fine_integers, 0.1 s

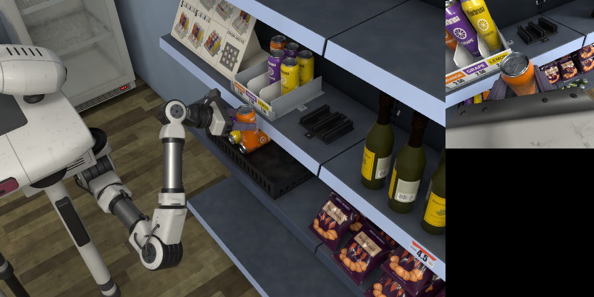R 650 -235 398, 87 -26 -41, -28 -96 2, 52. Base. Camera 90 -1113 1259, 35 65 -68, 83 -55 -11
64976,-23463,39832,24853,-3373,15940,5223,0,0,0

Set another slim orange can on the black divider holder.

65495,-26134,44371,23728,-6080,14566,4235,-2,-1,2
